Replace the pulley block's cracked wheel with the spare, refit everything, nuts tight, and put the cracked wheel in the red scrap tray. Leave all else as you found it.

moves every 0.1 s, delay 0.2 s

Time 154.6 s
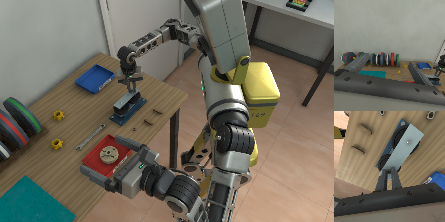C551 R455741479501600500400500503012e505690530 L457640334413507549549524583110e526705297

R500500499500553500500
R499500499500554500500
R499500499500554500500
R499500499500553501500
R499500499500553501500e501503499
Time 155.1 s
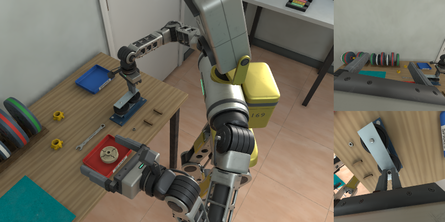C551 R455741479500600500450500586012e505693529 L458640334413507549549524583110e526705297

R499500499500553500500
R499500499500553500500
R499500499500553500500
R499500499500553500500
R499500500500553500500
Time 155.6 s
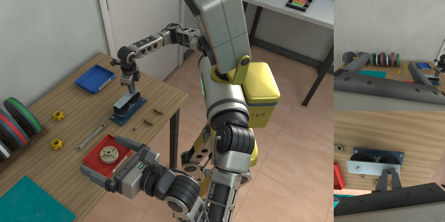C551 R455741479500600500546500589012e506695528 L458640334413507549549524583110e526705298

R499500500500553500500
R499500500500553500500
R499500500500553500500
R499500500501550500500
R500500500501531500500
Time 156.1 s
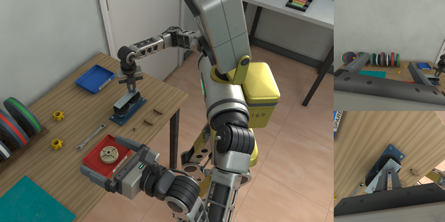C551 R455741479500600500600500509012e507699527 L458640334413507549549524583110e526705298

R500500500500511500500
hold
hold
R500500500500500500510
hold
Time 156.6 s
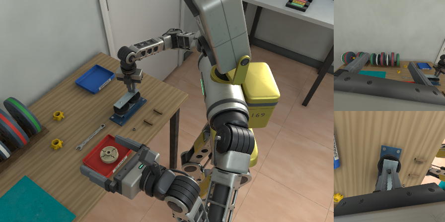C551 R455741479500600500598500481012e507701526 L457640334413507549549524583110e526705298

hold
hold
R500500500500496500500
R500500500500477500500
R500500500500458500500
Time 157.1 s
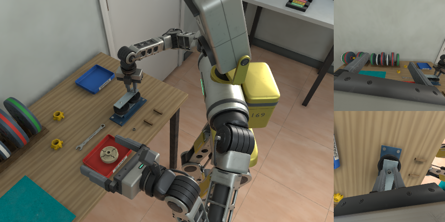C551 R455741479500600500599500483022e507700526 L457640334413507549549524583110e526705298

R500500500500449500500
R500500500500447500500
R500500500500447500500
R500500500500447500500
R500500500500447500500
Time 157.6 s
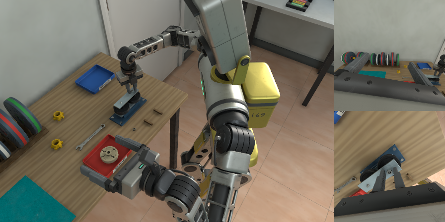C551 R455741479500600500574500568022e506696528 L457641334413507549549524583110e526705298

R499500500499447500500
R500500500500447500500
R500499500500447500500
R500500500500447500500
R500500500500447500500
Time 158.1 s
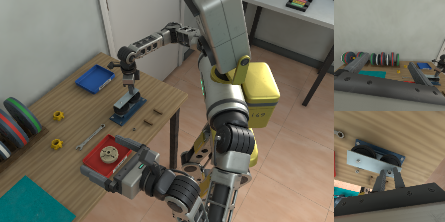C551 R455741479500600500482500598022e505693529 L457640334413507549549524583110e526705298

R500500500500446500500
R500500500499446500500
R500500500499447500500
R500500500500447500500
R500500500500447500500
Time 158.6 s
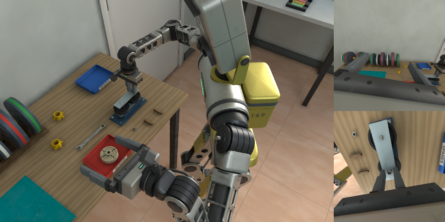C551 R455741479500600500407500537022e505690530 L457640334413507549549524583110e526705298

R500500500500447500500
R500500500500447500500
R500500500500447500500
R500500500500447500500
R500500500500447500500
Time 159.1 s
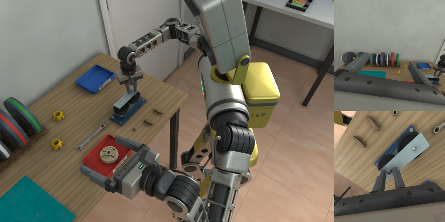C551 R455741479500600500419500442022e505688531 L457640334413507549549524583110e526705298

R500500500500447500500
R500500500500447500500
R500500500500447500500
R500500500500450500500
R500500500500469500500
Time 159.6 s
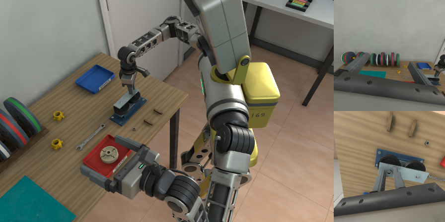C551 R455741479500600500506500400022e504686531 L457640334413507549549524583110e526705298

R500500500500489500500
hold
hold
R500500500500501500478
hold
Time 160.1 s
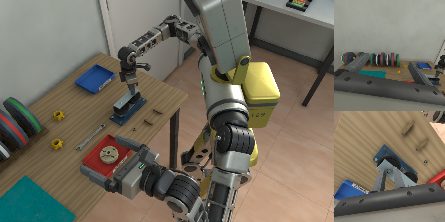C551 R455741479500600500533500406022e504686531 L457640334413507549549524583110e526705298

hold
hold
R500500500500503500500
R500500500500522500500
R500500500500542500500
R500500499500551500500
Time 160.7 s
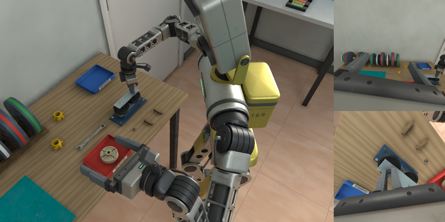C551 R455741479500600500527500404012e504686531 L457640334413507549549524583110e526705298

R500500499500553500500
R500500499500553500500
R500500499499553500500
R500500499499553500500
R500500499500553500500
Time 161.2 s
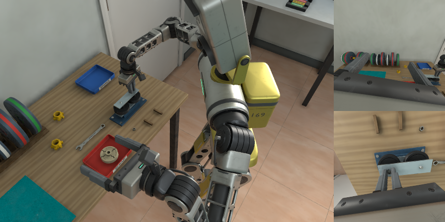C551 R455741479500600500436500423012e505688531 L457640334413507549549524583110e526705298

R500500499500553500500
R500500499500553500500
R500500499500553500500
R500500499500554500500
R499500499500554500500
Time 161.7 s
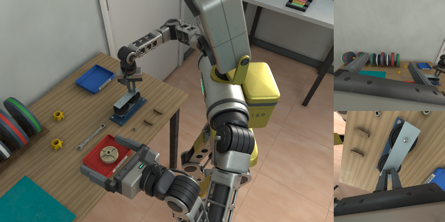C551 R455741479500600500401500513012e505690530 L457640334413507549549524583110e526705298

R499500499500553500500
R499500499500553501500
R499500499500553501500
R499500499500553500500e500502499
R499500499500553500500
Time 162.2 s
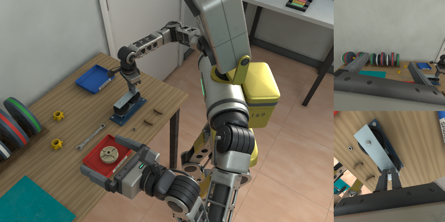C551 R455741479500600500458500591012e506693529 L458640334413507549549524583110e526705298

R499500499500553500500
R499500499500553500500
R499500500500553500500
R499500500500553500500
R499500500501554500500
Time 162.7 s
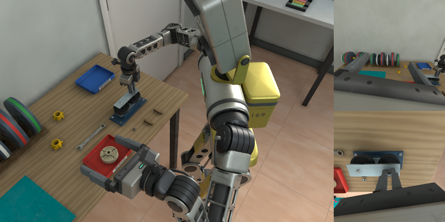C551 R455741479500600500554500584012e506696528 L458640334413507549549524583110e526705298

R499500500501554500500
R499500500500553500500
R499500500500549500500
R500500500500531500500
hold
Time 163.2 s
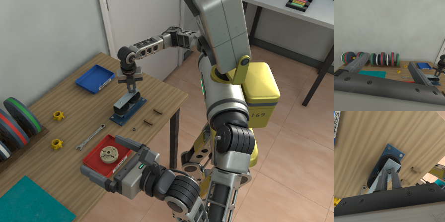C551 R455741479500600500600500500012e507700526 L457640334413507549549524583110e526705298

hold
R500500500500500500500
hold
R500500500500500500510
hold
hold
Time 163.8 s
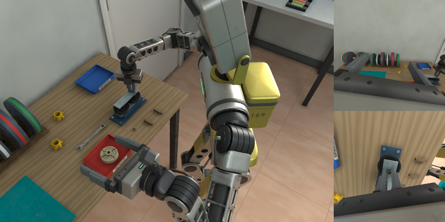C551 R455741479500600500598500481015e507700526 L457640334413507549549524583110e526705298

hold
R500500500500496500500
R500500500500478500500
R500500500500458500500
R500500500500449500500
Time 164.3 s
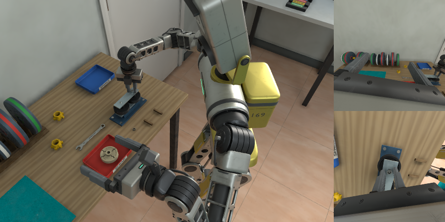C551 R455741479500600500600500496022e507699526 L457640334413507549549524583110e526705298

R500500500500447500500
R500499500500447501500
R500499500500447501500
R500500500500447500500
R500500500500447500500
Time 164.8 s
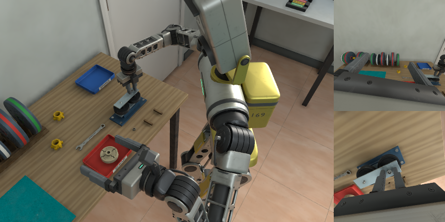C551 R455741479500600500559500581022e506695528 L457640334413507549549524583110e526705298

R500500500500447500500
R500500500500446500500
R499500500500446500500
R500500500500447500500
R500500500500447500500
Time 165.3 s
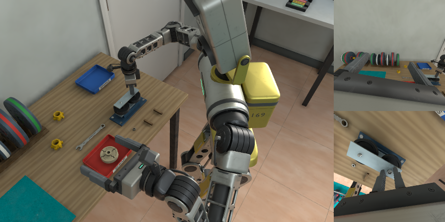C551 R455741479500600500462500593022e505692529 L457640334413507549549524583110e526705298

R500500500500447500500
R500500500500447500500
R500500500500447500500
R500500500500447500500
R500500500500447500500
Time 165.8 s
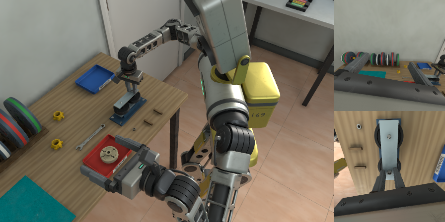C551 R455741479500600500402500518022e505690530 L457640334413507549549524583110e526705298

R500500500500447500500
R500500500500447500500
R500500500500447500500
R500500500500447500500
R500500500500447500500
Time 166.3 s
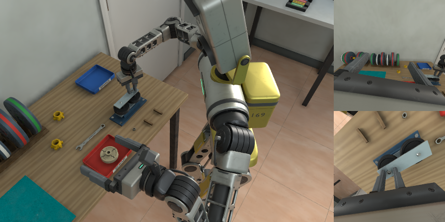C551 R455741479500600500432500427022e505687531 L457640334413507549549524583110e526705298

R500500500500447500500
R500500501500447500500
R500500501500450500500
R500500500500469500500
R500500499500489500500
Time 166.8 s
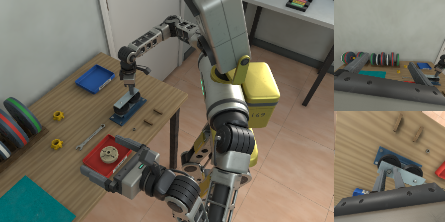C551 R455741479500600500524500403022e504686531 L457640334413507549549524583110e526705298

hold
hold
R500500500500500500478
hold
hold
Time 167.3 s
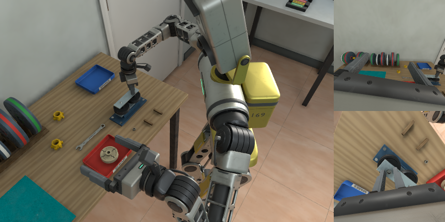C551 R455741479500600500533500406020e504686531 L457640334413507549549524583110e526705298

hold
R500500499500504500500
R500500500500523500500
R500500500500542500500
R500500499500551500500
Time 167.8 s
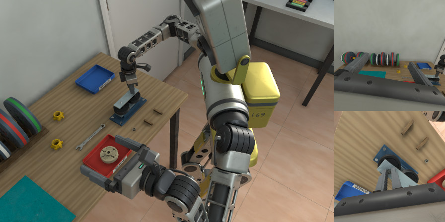C551 R455741479500600500519500402012e504686531 L457640334413507549549524583110e526705298

R500500499500553500500
R500500499500553500500
R500500499500553500500
R500500499500553500500
R500500499500553500500
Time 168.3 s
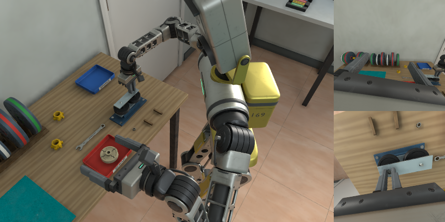C551 R455741479500600500429500430012e505688531 L457640334413507549549524583110e526705298

R500500499500553500500
R500500499500553500500
R500500499500553500500
R500500499500553500500
R500500499500554500500
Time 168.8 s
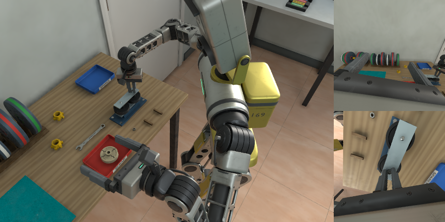C551 R455741479500600500403500523012e505690530 L457640334413507549549524583110e526705298

R499500499500554500500
R499500499500553500500
R499500499500553501500
R499500499500553501500
R499500499500553500500
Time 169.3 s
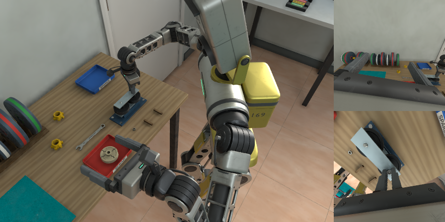C551 R455741479500600500468500595012e506693529 L458640334413507549549524583110e526705298

R499500499500553500500e500503499
R499500499500553501500
R499500499500553501500
R499500499500553500500
R499500500500553500500
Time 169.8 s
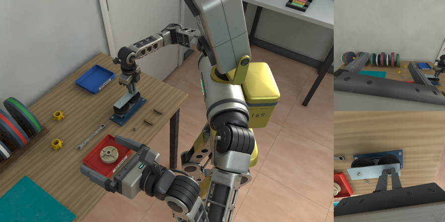C551 R455742479500600500562500578012e506696528 L457640334413507549549524583110e526705298

R499500500500553500500
R499500500500554500500
R500500500500550500500
R500500500500531500500
hold
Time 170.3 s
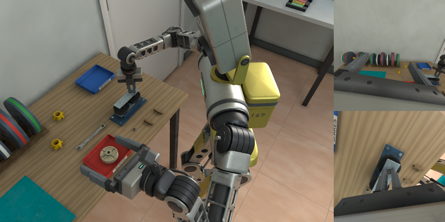C551 R455742479500600500600500491012e507700526 L457640334413507549549524583110e526705298

hold
R500500500500500500500
R500500500500500500510
hold
hold
hold
